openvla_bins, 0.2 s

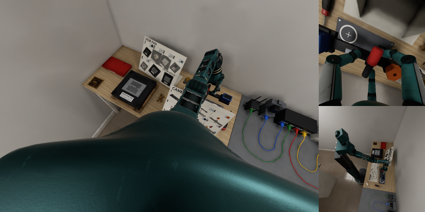R 342 -119 760, -1 49 87, -81 -52 28, 61, tips 0 -39 153, 34 19 153, -34 20 152. Base. Camera 1691, 0 -41 -91

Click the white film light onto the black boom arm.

128 124 120 128 128 128 103 128 130 128 128 128 128 129 127 128 128 128 128
